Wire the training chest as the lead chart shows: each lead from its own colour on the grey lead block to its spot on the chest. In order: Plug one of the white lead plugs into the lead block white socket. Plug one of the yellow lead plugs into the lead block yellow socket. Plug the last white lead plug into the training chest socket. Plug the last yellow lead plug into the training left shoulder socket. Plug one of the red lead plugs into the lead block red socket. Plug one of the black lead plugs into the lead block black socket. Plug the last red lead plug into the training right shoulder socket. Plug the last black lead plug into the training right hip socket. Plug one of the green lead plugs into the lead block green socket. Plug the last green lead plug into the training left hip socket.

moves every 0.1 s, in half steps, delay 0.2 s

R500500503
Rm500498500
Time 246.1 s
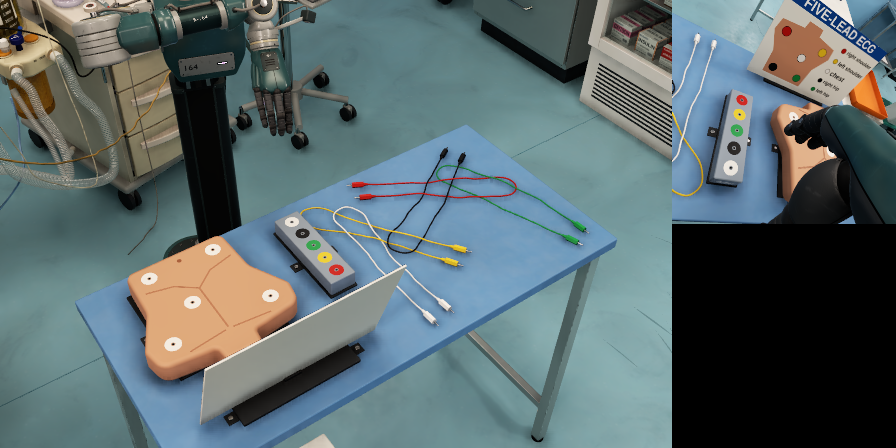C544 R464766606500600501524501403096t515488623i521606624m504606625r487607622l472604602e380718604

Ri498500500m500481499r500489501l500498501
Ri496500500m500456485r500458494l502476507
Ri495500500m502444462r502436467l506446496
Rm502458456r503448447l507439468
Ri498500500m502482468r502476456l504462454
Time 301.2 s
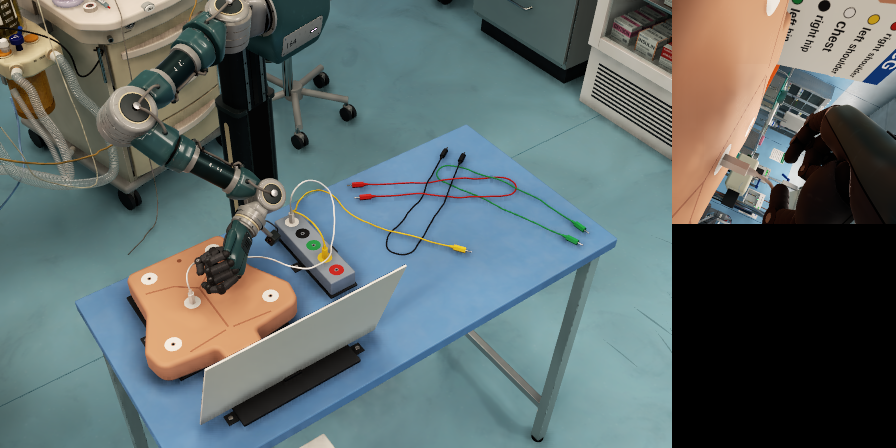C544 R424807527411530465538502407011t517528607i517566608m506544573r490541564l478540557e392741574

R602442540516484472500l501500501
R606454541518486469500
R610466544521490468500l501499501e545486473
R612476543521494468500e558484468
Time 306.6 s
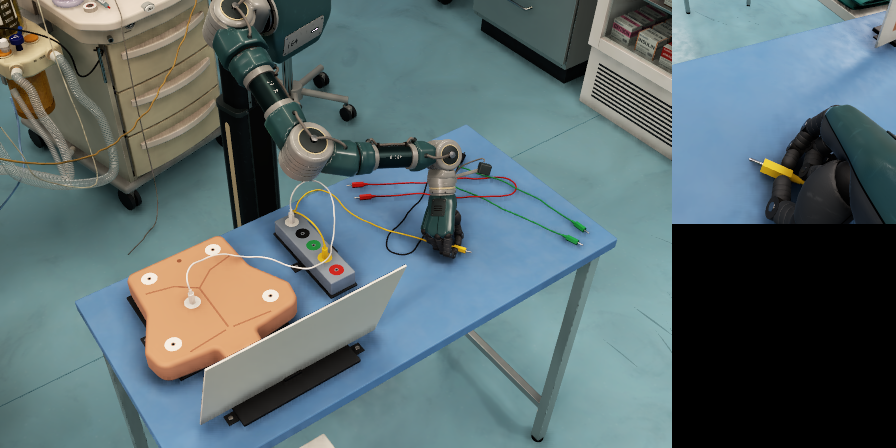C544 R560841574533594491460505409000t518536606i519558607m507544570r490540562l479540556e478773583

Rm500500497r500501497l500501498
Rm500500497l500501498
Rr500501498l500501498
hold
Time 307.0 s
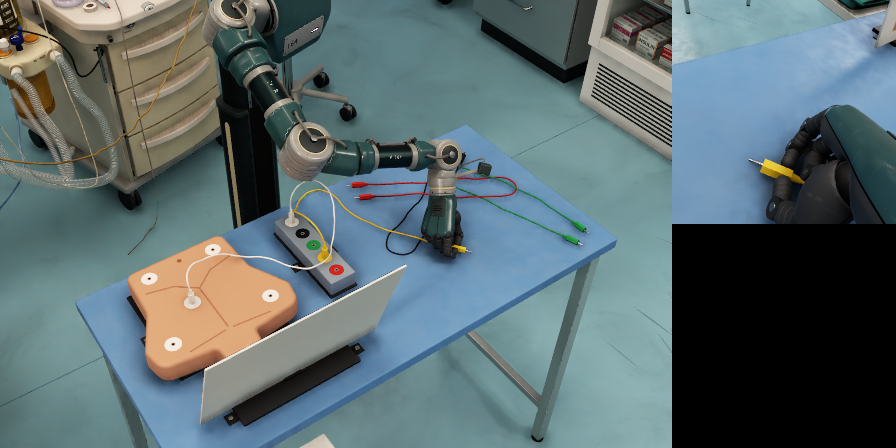C544 R560841574533594491460505409000t518536606i519558607m507544566r490540559l479540553e478773583

Rt503521486m500501499r500501499l500501499
hold
R498494503
R498480503m500501499r499501499
R492454497500496503500
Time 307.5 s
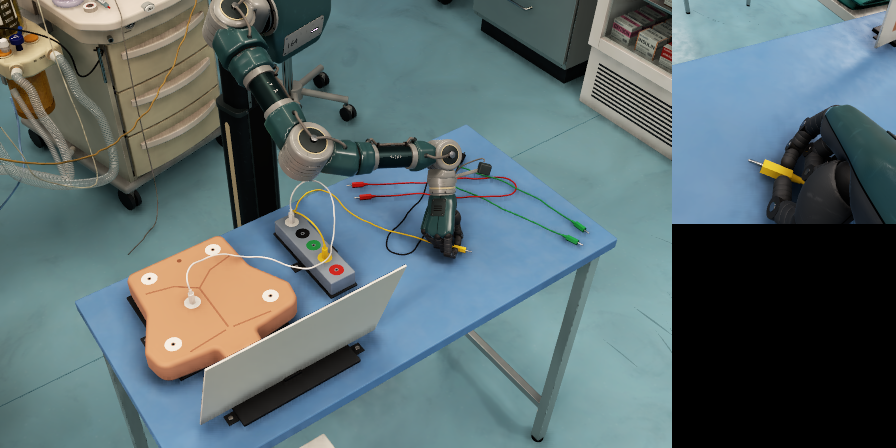C544 R560841574533594491460505409000t518536606i519558607m507544563r490542557l478541551e478773583

R482430491501490506500t502517489i503483489
R457414478503480512500t501513492i502486492m500500498r500501498l500501499e455448450
R435410467506470519500t501508495i501490495e432436440
R419418458505462524500t501510494i502489494m500500499r500501499e417434441
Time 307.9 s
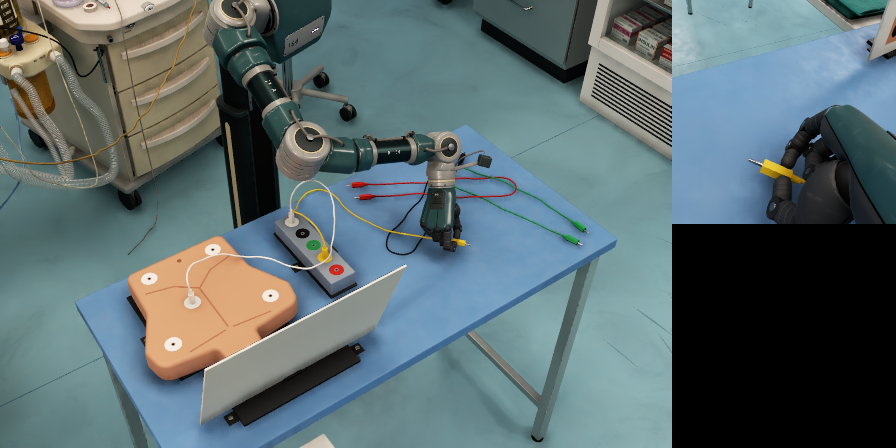C544 R558833574531595492462505407001t518536606i519558607m507545562r490543556l478542551e475769579

R412430455505458526500t501513493i502487492m500500501e406438448
R406442453503456530500t501515491i503485490r500500501l501499501e406442458
R404446452499456532500t502512493i501487492
R404452452496454532500t501510495i499489493
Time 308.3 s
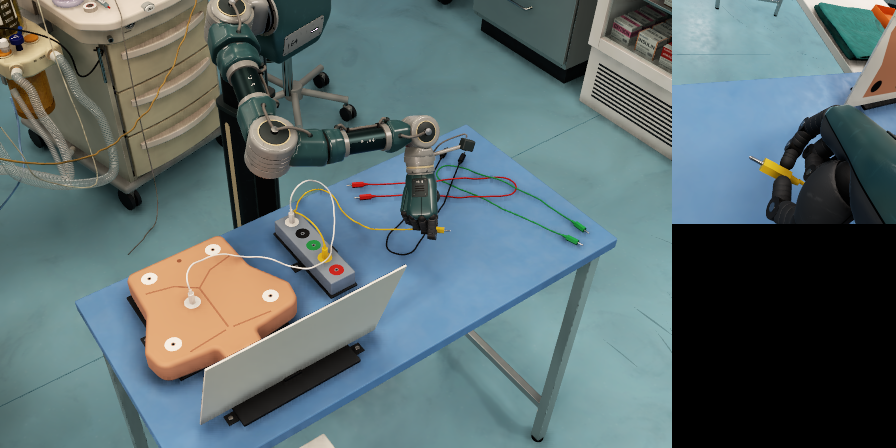C544 R542817566517598502486505401001t518536606i520558608m507545561r490543555l478543550e458756568

R402458450496452532500t501509495i501490494
R401464449493452532500
R399466448489452532500e401460499
R400470451487452530500
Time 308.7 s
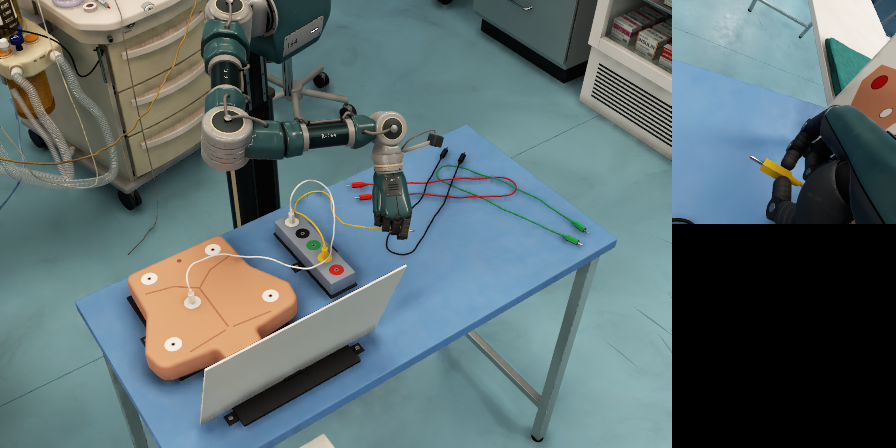C544 R521807555494600503517504402001t518535606i518557608m507545562r490543556l478542551e438746563

R398472452486452529500
R398476452483452527500
R400478451481452526500
R400482451477452525500
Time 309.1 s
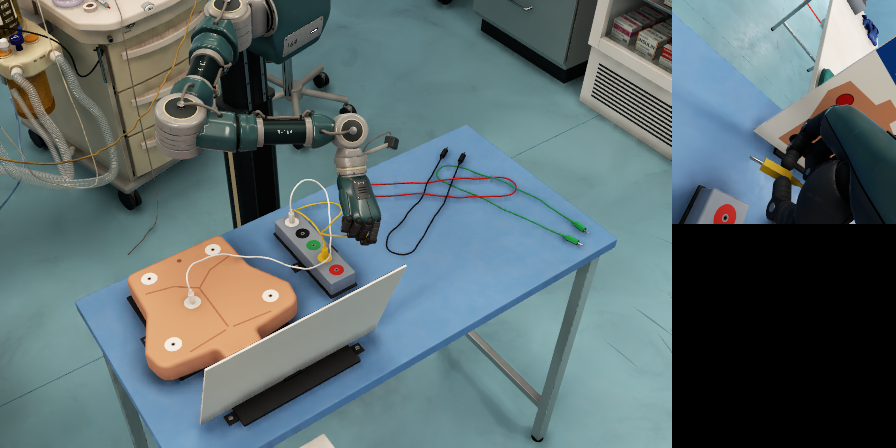C544 R500801544474596490549504413001t518535606i518557608m507545562r490543556l478542551e418740564

R400484451476452522500
R398486452475452521500t501511494i502488493
R397488451473452517500t502514493i503486491
R396492453471452516500t502516491i504484489
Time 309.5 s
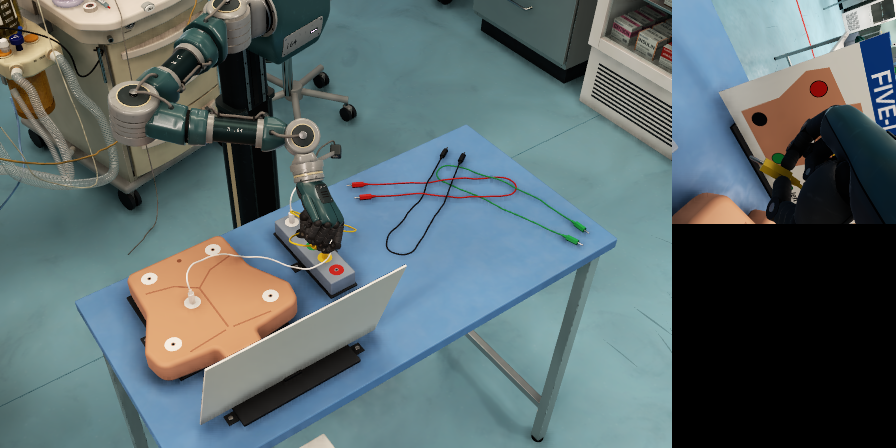C544 R478796532466588466575503434001t518535606i518557608m507545562r490543556l478542551e395737572

R396494453470452513500t502518489i504482487
R397498451470452510500t503521487i505481486e417486588
R398500450468452506500t503522486i505480485e431484583
R396504448468450503500e453478567
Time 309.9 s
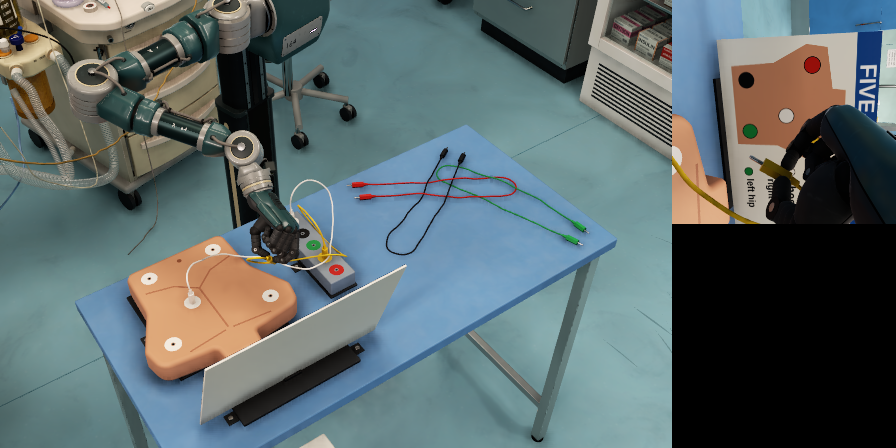C544 R457794521473574439592503462001t518535606i518557607m507545562r490543556l478542551e374735589

R396506448467450501500
R396514448467452498500t503523484i505478485
R401520449468452496500
R406536453470454493500
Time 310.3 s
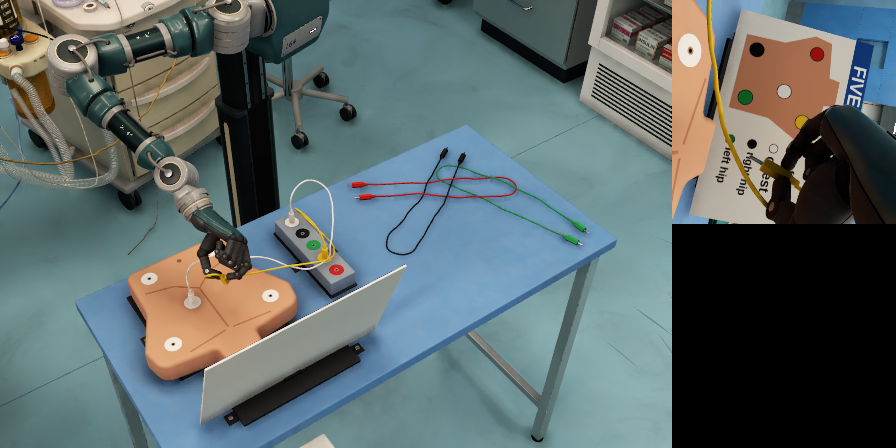C544 R436794510495558419600502495001t518536606i518557607m507545562r490543556l478542551e363730603

R412548457474456491500t503524483
R438550469480468493500i505478483
R466544482488482496500
R490526493
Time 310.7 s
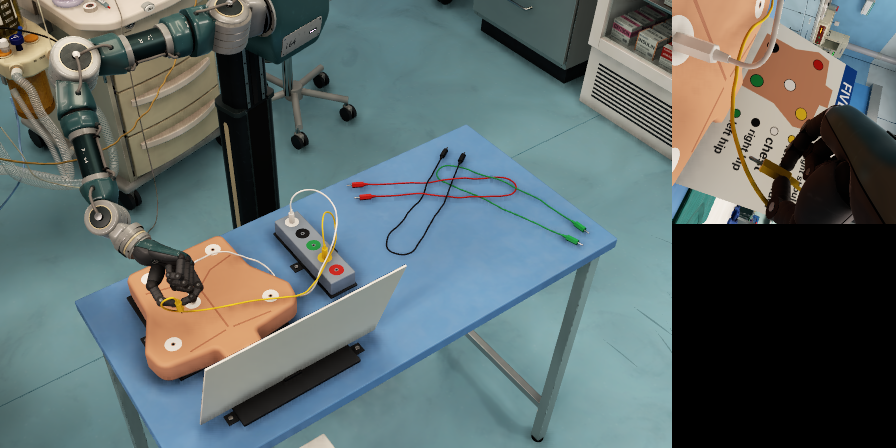C544 R416801500525539412596500527001t518535607i518557608m507545562r490543556l478542551e366732599

hold
hold
R502498504500500500500
R500498503
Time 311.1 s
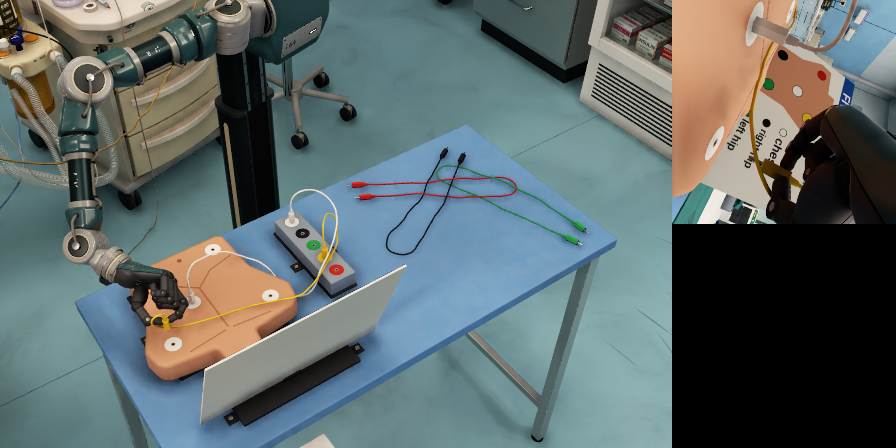C544 R412807497533534412594500535001t518536607i519557608m507545562r490543556l478542551e371735592

hold
hold
R502498504
hold
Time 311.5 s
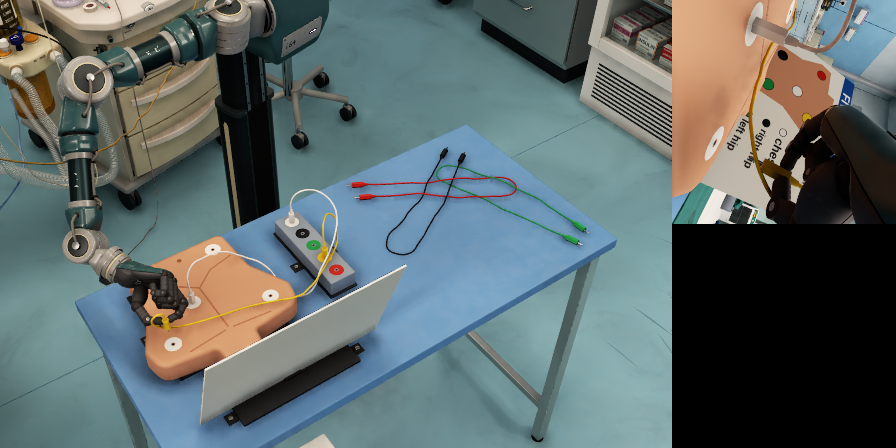C544 R412807497533534412594500535000t518536607i519557608m507545562r490543556l478542551e371736592

hold
hold
hold
hold
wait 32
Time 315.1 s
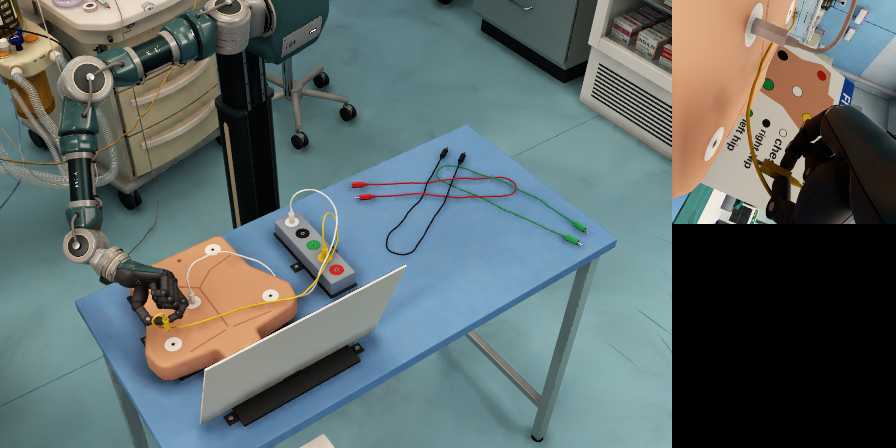C544 R412807497533534412594500535000t518536607i519557608m507545562r490543556l478542551e371735592

hold
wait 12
R505516504490500500500
R506536505481500499500
R508540503481500499500
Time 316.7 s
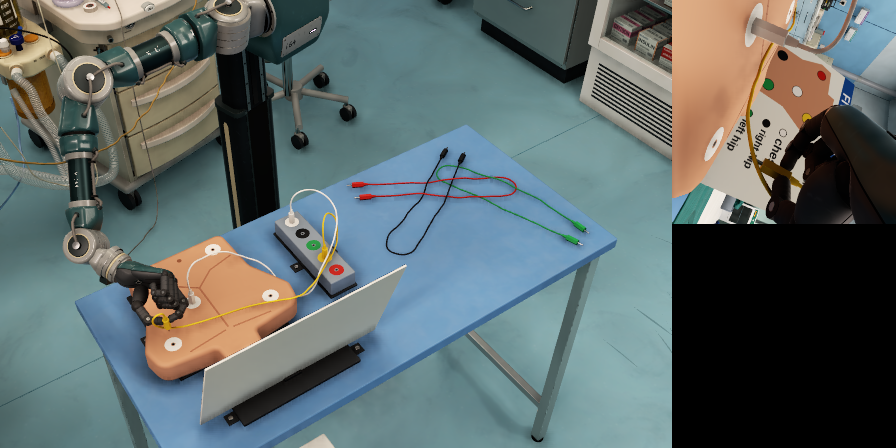C544 R412807497533534412594500535000t518536607i519557608m507545562r490543556l478542551e371735592

R503530502483500500500
R502514504
hold
hold
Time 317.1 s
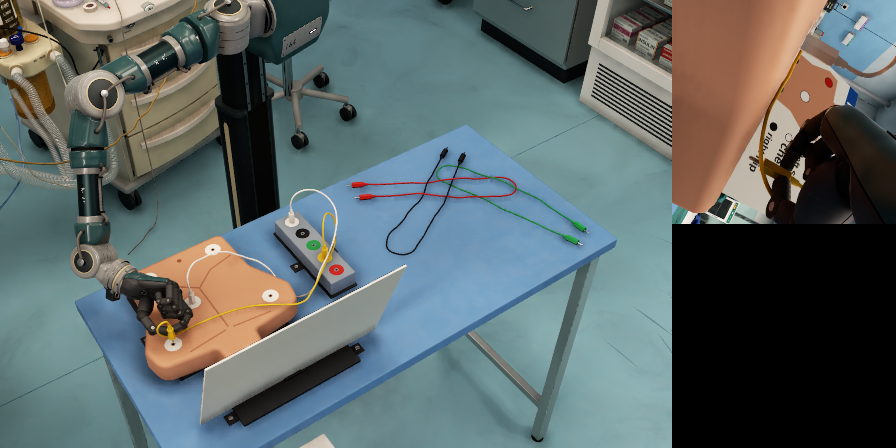C544 R413814497534522409593504536000t518536607i519557608m507545562r490543556l478542551e376738587

hold
R500498503
hold
hold
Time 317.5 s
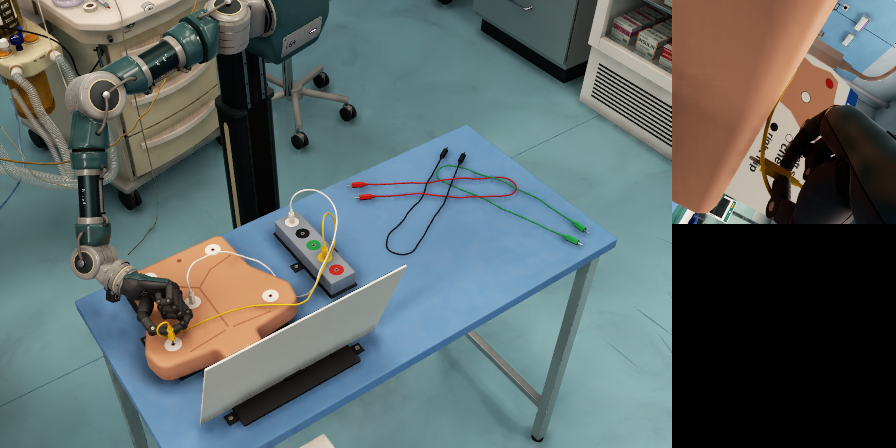C544 R413814497534522408593504535000t518536607i519557608m507545562r490543556l478542551e377739586

hold
hold
R501498506504500505500
R498498506507500510500e494492501
hold
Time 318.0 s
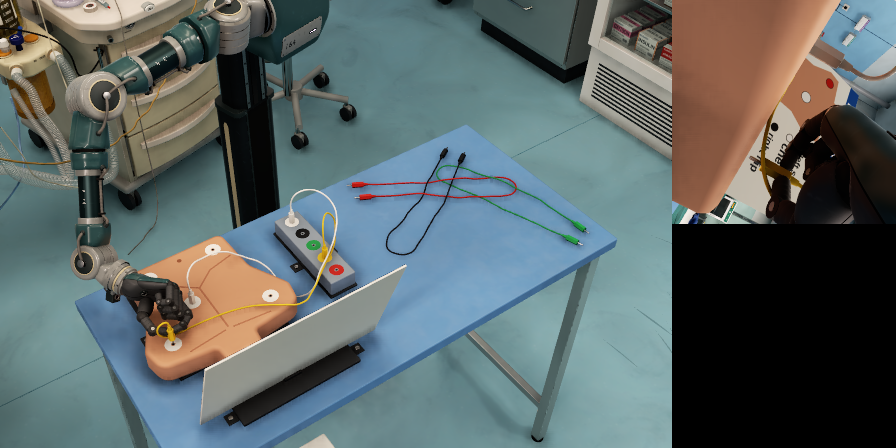C544 R413815497534522408593504535000t518536607i519557608m507545562r490543556l478542551e377739586

R499498504502500504500
R502498501
hold
hold
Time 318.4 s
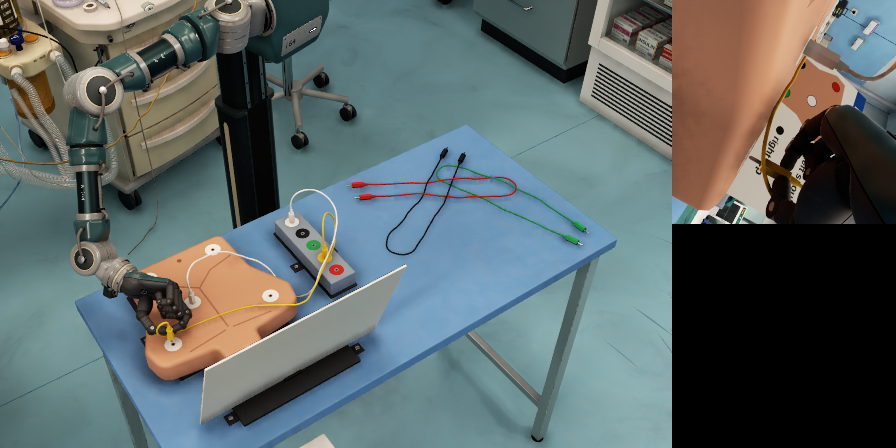C544 R412815498533527409593508536000t518536607i519557608m507545562r490543556l478542551e376737587

hold
hold
hold
hold
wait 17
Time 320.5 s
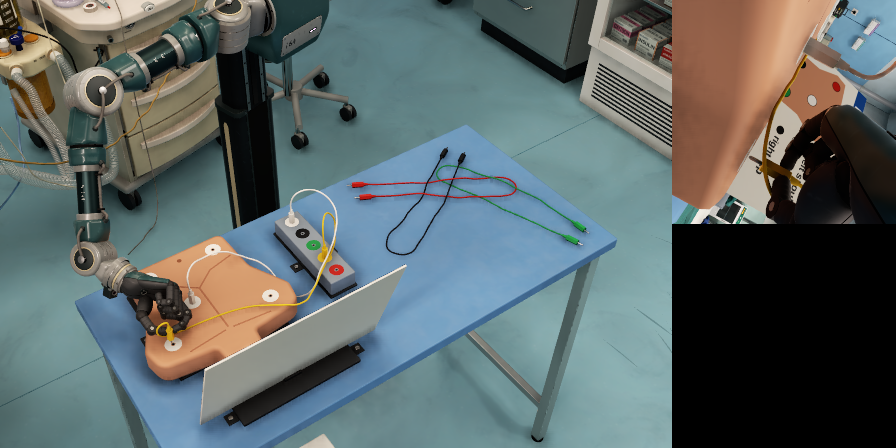C544 R412815497533527409593508536000t518536606i519557608m507545562r490543556l478542551e376737587

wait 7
R502500504496500495500
R500502503493500490500
R500504503494500491500
R500504503
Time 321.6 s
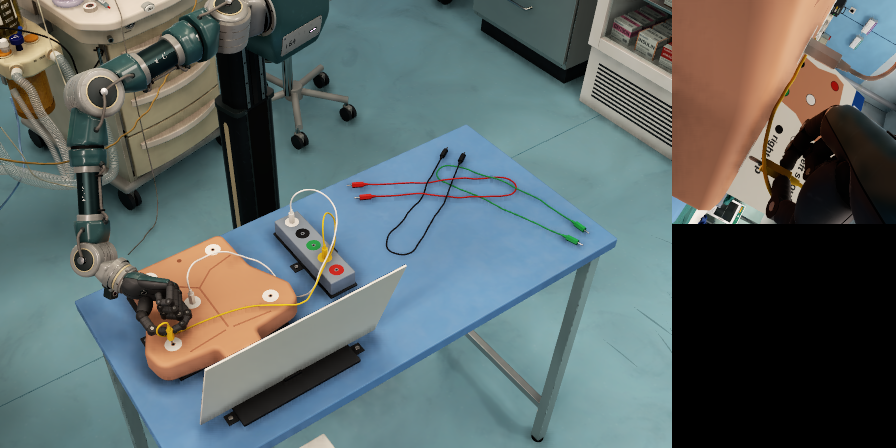C544 R412815497533524409593506536000t518536606i519557609m507545562r490543556l478542551e376737586

R502504504
R500506503
hold
hold
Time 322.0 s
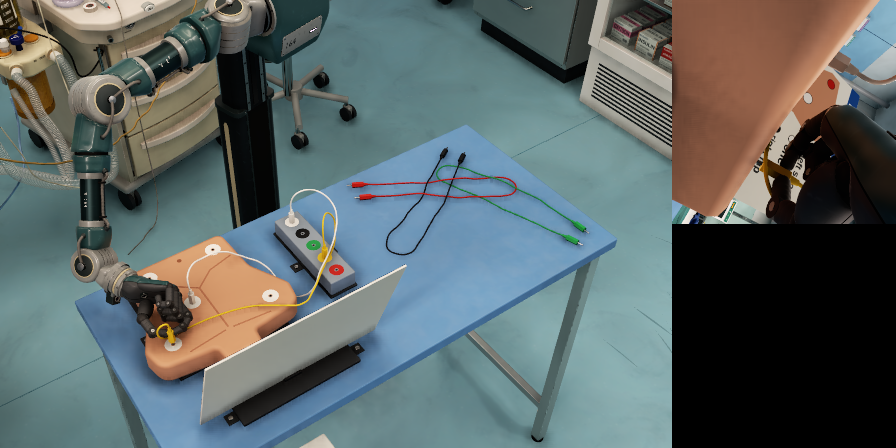C544 R412816497534522408593504535000t518536606i519557609m507545562r490543556l478542551e379739584

hold
hold
hold
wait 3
R499500504
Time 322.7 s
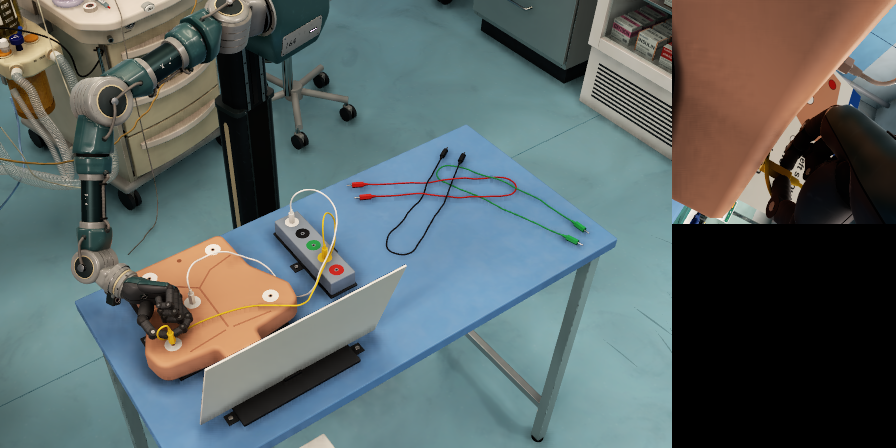C544 R412817497534522408593504535000t518536606i519557608m507545562r490543556l478542551e380739583

R498506506
R497512508
R498514506
R498516506
R496514505
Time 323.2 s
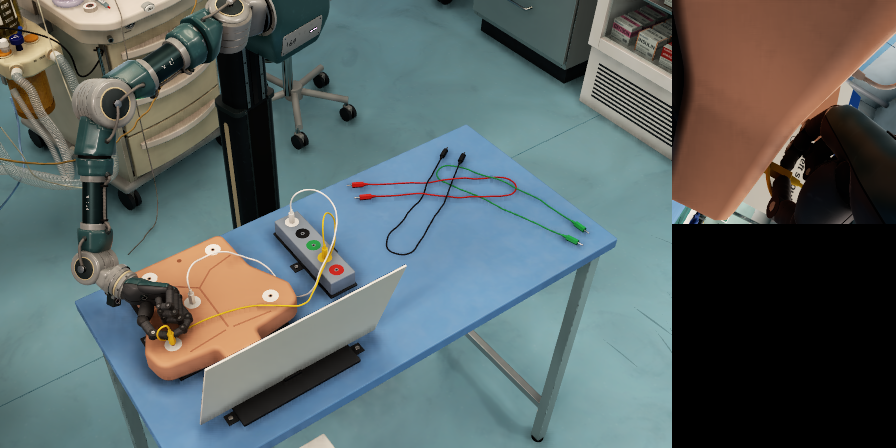C544 R412818497534521408593503535000t518536606i518557609m507545562r490543556l478542551e381740582

R498512503
R499512504
R500512503
R501514506
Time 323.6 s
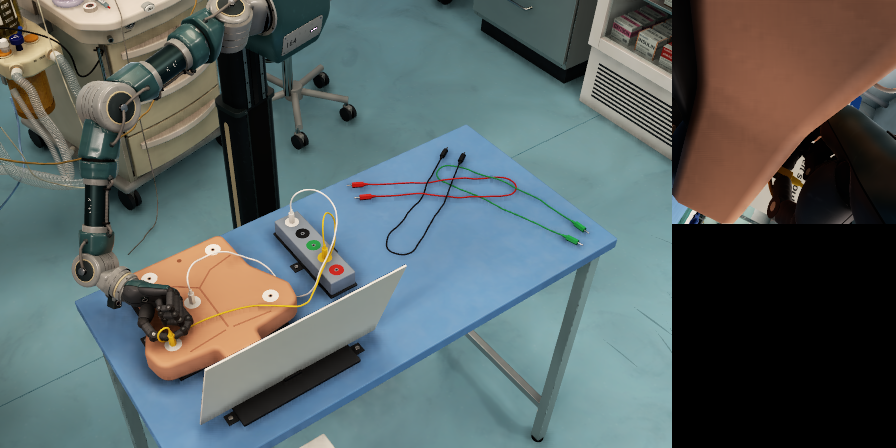C544 R412819497534521408593503535000t517536606i518557609m507545562r490543556l478542551e383741580

R498514509
R496514509
R493514510t505524483i506476482
R492514507
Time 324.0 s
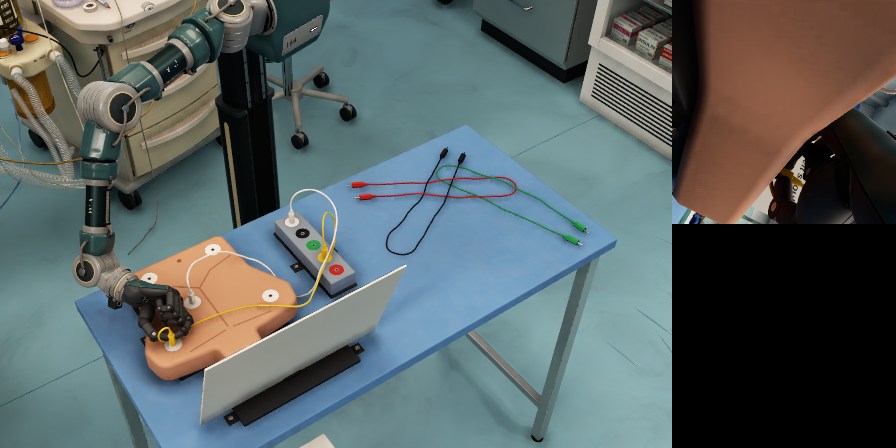C544 R412819497534521408594503535000t517536606i518557609m507545562r490543556l478542551e384741580

R492514504
R493514502
R496514502
R498514503
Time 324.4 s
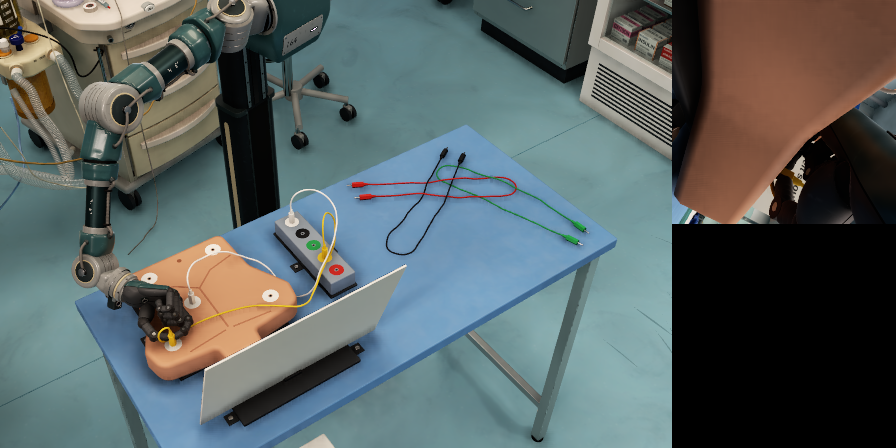C544 R412819497534521408593503536000t516537606i518558609m507545562r490543556l478542551e384741580

R498512506
R500508507
R501504506
hold
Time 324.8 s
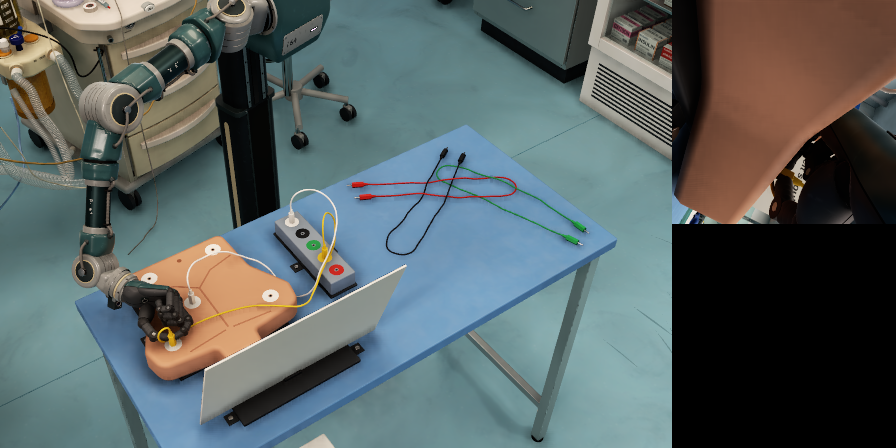C544 R412819497534521408594503535000t516537606i518558609m507545562r490543556l478542551e384741580

hold
Rt505524483
R498502506t504520487i505479485m500499502r500499501l500500501
Rt503509495i502492493m500498507r500499502l501498503
R499500504t502496499i500505497m500499507r500497506l501497505
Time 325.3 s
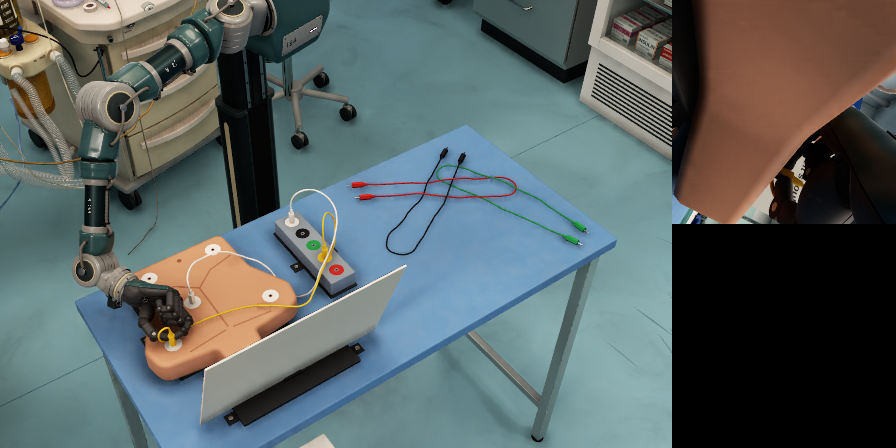C544 R412819497534522408593503535000t516537606i518557609m507545562r490543556l478542551e383741581

R498500506t501491501i499508498m500498508r500498506l500498505
R500498507t501490502i499508499r500499504l500499503
R501494508t500491501r500500502l500500502
R500492510i500502501m500501503r500500502l501500502
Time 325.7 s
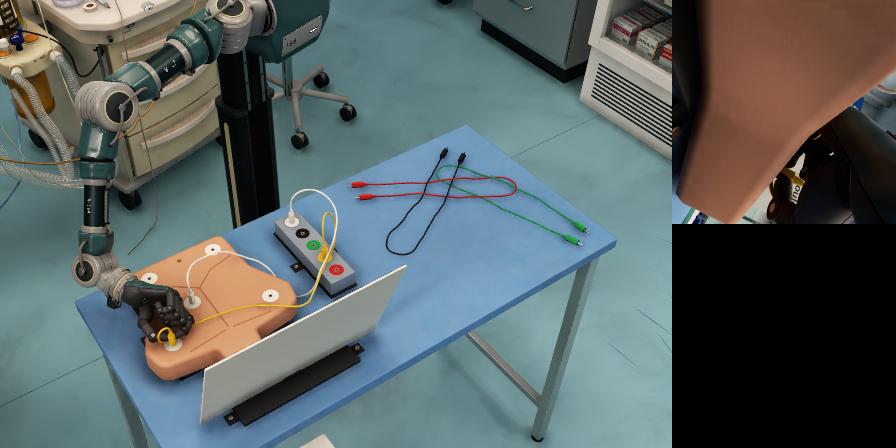C544 R412820497534522408593504535003t517534606i518561607m507543570r490540561l479539555e382741581

R498488516i500499500r500500502
R495480521r500500502l500500502
R498456523500498500500t500502500i500499500r500500502
R503432527502492501500l500500501
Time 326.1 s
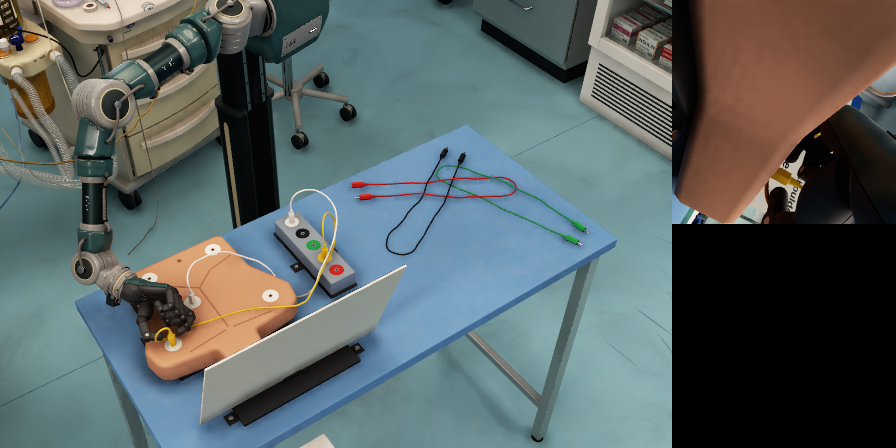C544 R412819499534522408593504535014t517525607i517566608m507543574r490540564l479539558e380739583

R516410542509480504500t500503500
R528404556516468509500e469438542
R540414567520456513500e491432518
R555432573523448517500
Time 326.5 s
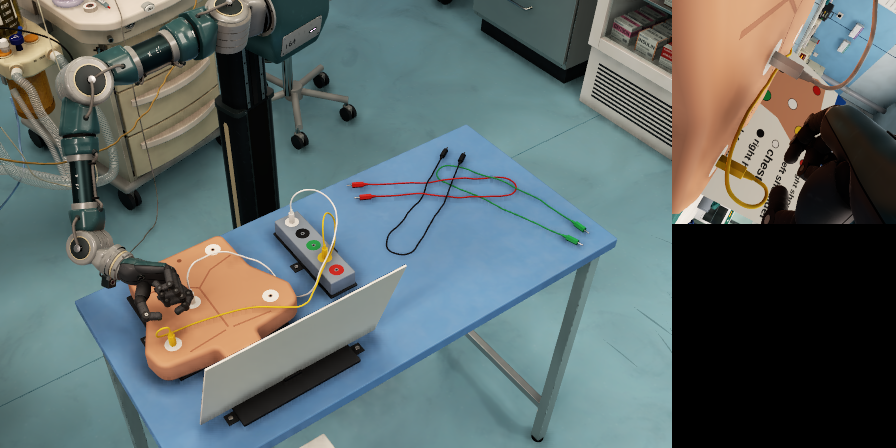C544 R413807504539525411591504541012t517527607i517566608m507543575r490540566l478539559e369734594

R560446574521448518500
R560460574522450521500
R563470576521450523500
R567476577518452526500
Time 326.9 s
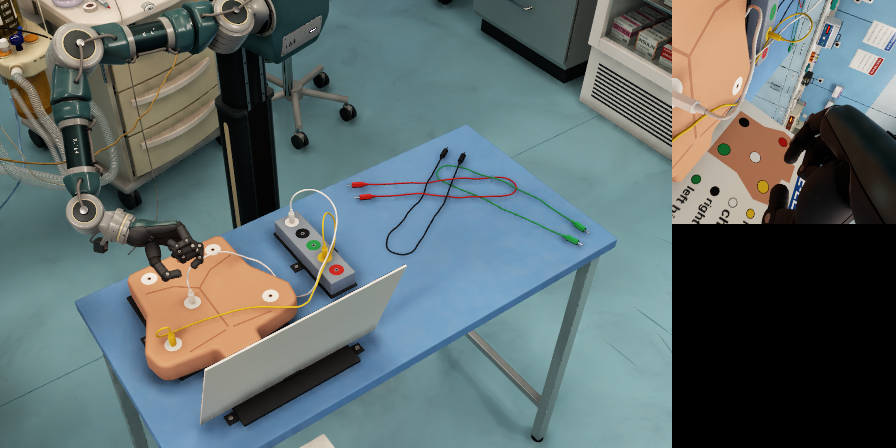C544 R423793519560542432573505568011t518528607i517566608m507543575r490540566l478539559e367721599

R571482579516452529500
R573488583516454532500
R577494587514456535500
R581498589511456536500
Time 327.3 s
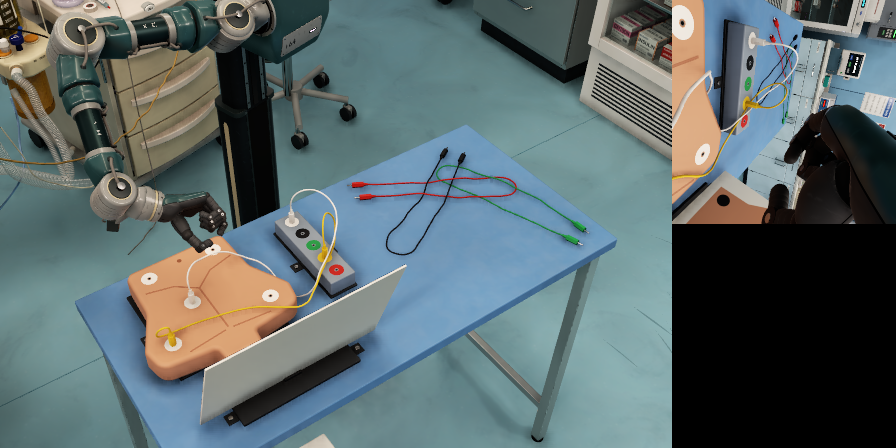C544 R437788535569561461545506589011t518528607i517566608m507543575r490540566l478539559e370715597

R582502591507460538500
R582506591506464539500
R584512592503468540500
R586518593500470540500
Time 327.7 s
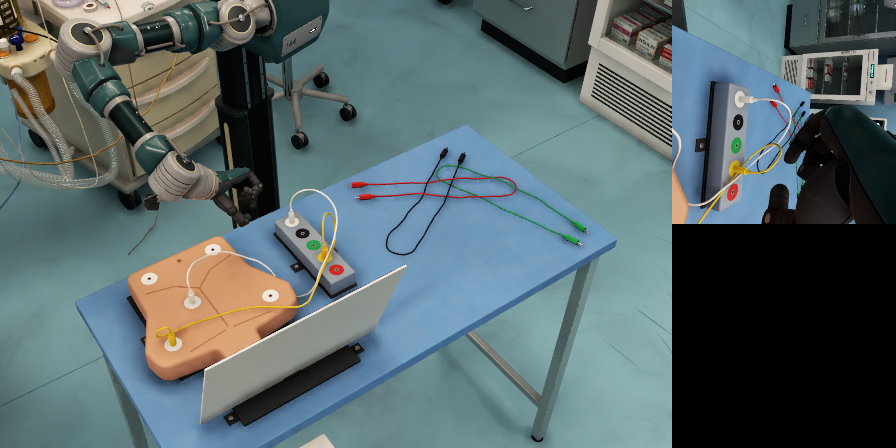C544 R453789554559580487514505599011t518528607i517566608m507543575r490540566l478539559e375717591

R586522593496476539500
R585524590496480539500e596642441
R585528590494486538500e620626449
R587534591493488540500e638608458
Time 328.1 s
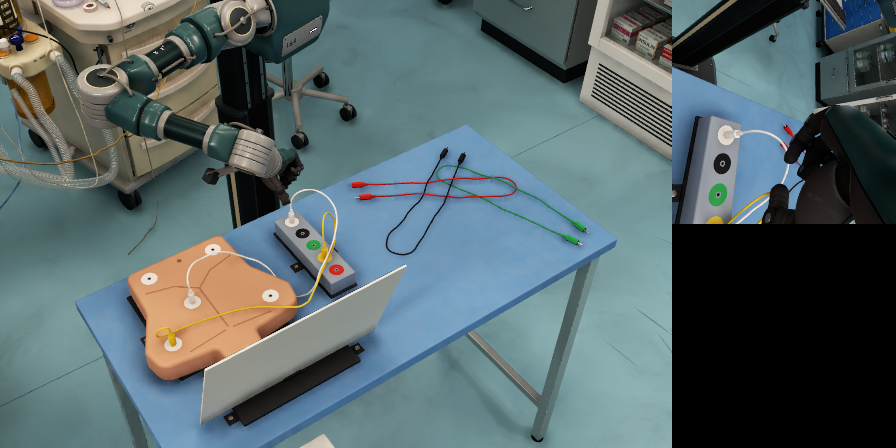C544 R470793573535594498491505599011t518528607i517566608m507543575r490540566l478539559e385739579

R583542593494492538500
R582546591493496537500
R579552588491500536500e641552495
R579558585492504534500e635532503
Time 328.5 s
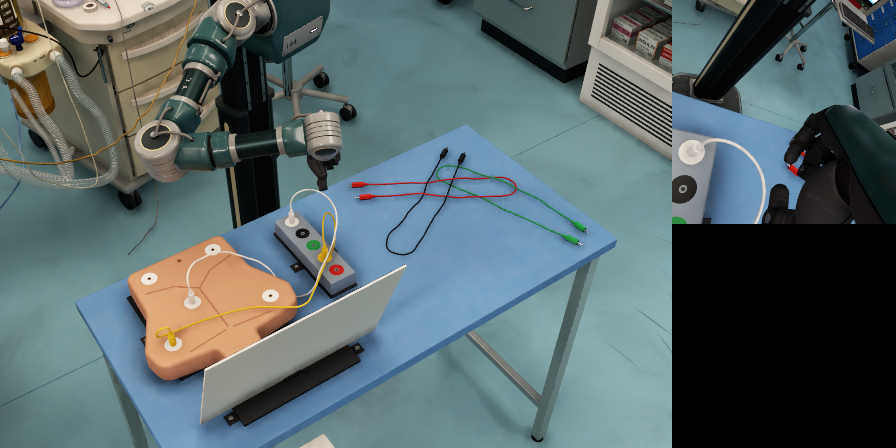C544 R486800590508600497480505598011t518528607i517566608m507543575r490540566l478539559e412762570

R575566580493506532500e626518508
R569576575495508531500e615526523
R560588564495510526500
R548596553497510520500
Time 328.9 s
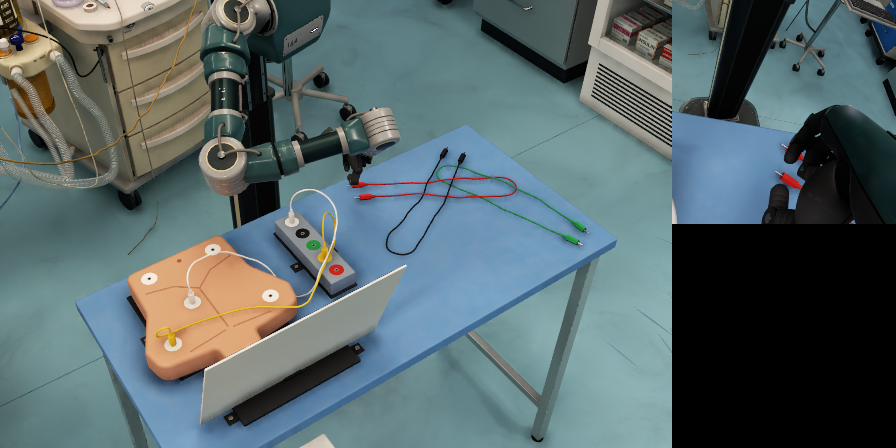C544 R502812607483598491480505598011t518528607i517566608m507543575r490540566l478539559e441771570

R529584534498506513500
R514562518
R502532507498502499500
hold
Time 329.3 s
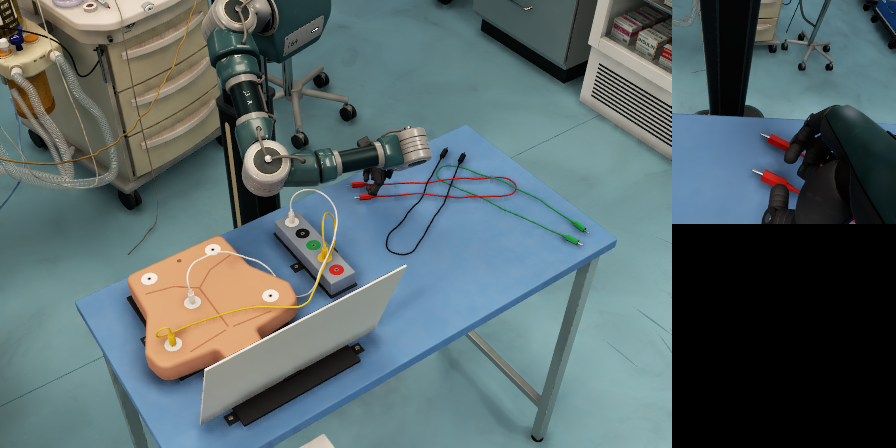C544 R511831617466594490485505599011t518528607i517566608m507543575r490540566l478539559e458779577

hold
R500500503
hold
hold
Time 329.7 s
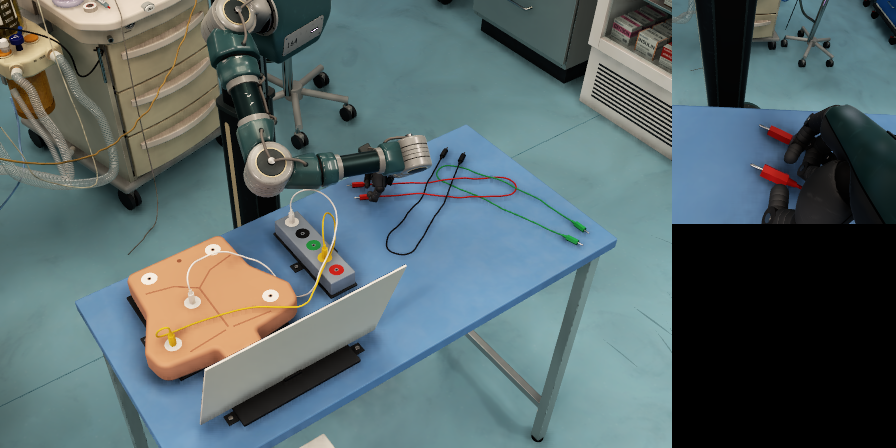C544 R511835618466594490486506599011t518528607i517566608m507543575r490540566l478539559e458780578

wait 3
R501510506500504500500
R503518510500506500500
R501526508
R501526506
R499524504
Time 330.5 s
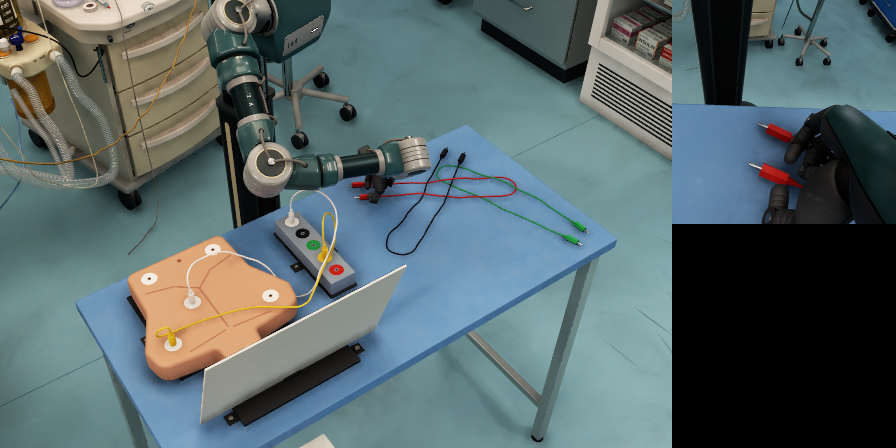C544 R512837618466594491488506599011t518528607i517566608m507543575r490540566l478539559e458781579

R500518503
hold
R500508500
hold
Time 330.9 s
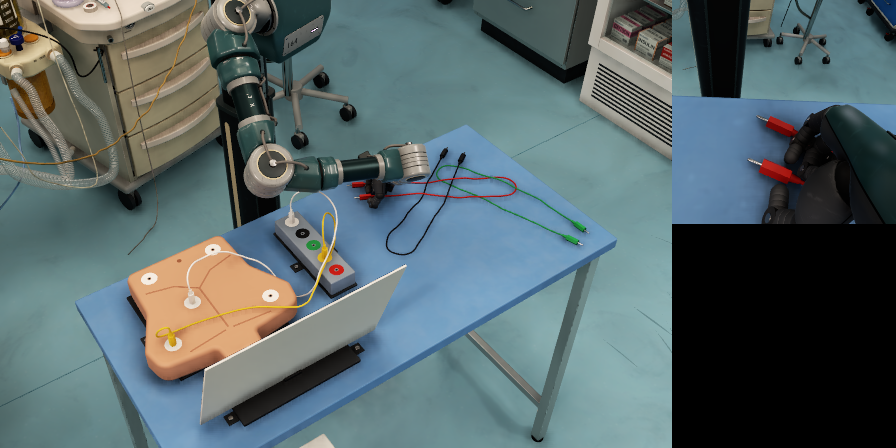C544 R512841619466594491489505599011t518528607i518565606m507543575r490540566l478539559e458783580

Ri499502503
Rt500501500i500500502
R500504500t500504500i500497502
Rt500505500
R498502499i500496501
Rt500503500i500496501
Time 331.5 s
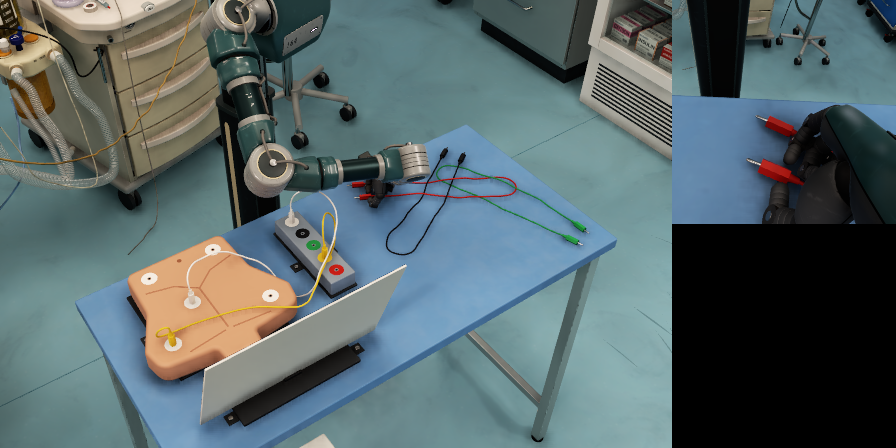C544 R512841619466594492489505599008t518531607i518563607m507543575r490540566l478539559e458783580

R497500500i500496501
Rt500499500i500501501
R497502500t501506496i501494497m500500498r500500499l500500499
Rt502515490i503486491m500500497r500500497l501500497
